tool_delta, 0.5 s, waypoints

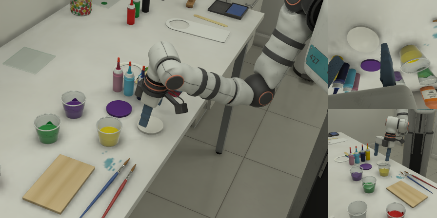R 21 789 958, -16 99 6, -34 0 -94, 96. Camera 839, 6 61 79, 100 -9 0

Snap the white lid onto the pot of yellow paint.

R510499535499500499500
